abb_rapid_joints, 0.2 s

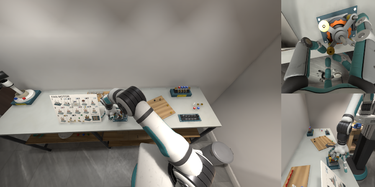R joints -54 60 78 0 43 -158, 433 508 954, 0 0 -100, -85 -52 0, 25, tips 0 -21 132, 100 -32 139, 12 16 132, -12 16 132, -100 -33 140. Torso joints 866. Base. Camera 20 200 1808, 64 7 -76, 12 -99 0
MoveAbsJ [-53.6,59.6,77.7,0.2,42.6,-158.0], vmax, fine, tool0;
g_MoveTo 24.9;
Set_thumb [0.0,-20.8,131.8];
Set_index [99.7,-32.1,139.3];
Set_middle [12.0,16.4,132.1];
Set_ring [-12.0,16.2,132.3];
Set_little [-100.5,-32.5,139.6];
Set_torso [866.0];
Set_base [0.0,0.0,0.0];

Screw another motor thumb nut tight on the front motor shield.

MoveAbsJ [-54.6,58.0,80.7,0.3,41.3,-159.7], vmax, fine, tool0;
Set_thumb [0.0,-20.8,132.1];
Set_index [105.7,-34.1,135.3];
Set_middle [12.0,16.2,132.4];
Set_ring [-12.0,17.2,132.3];
Set_little [-108.5,-35.5,133.6];
